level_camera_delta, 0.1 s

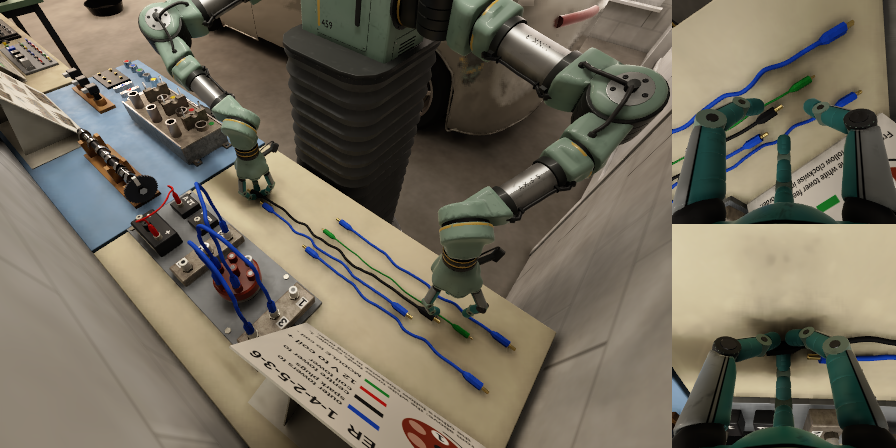R -220 702 641, 0 100 0, 36 0 -93, 13, tips 0 -13 144, 12 3 144, -16 8 145. L 256 633 266, 17 97 -15, 75 -23 -62, 52, tips 0 34 147, 29 -17 146, -30 -17 147. Base. Camera 1535, 1 80 60, 100 -2 0

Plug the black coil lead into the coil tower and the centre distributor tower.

R500502502500500500487t500515492i476492485m527486483 L500500500500500500501t500500500i500500500m500500500 B500500500
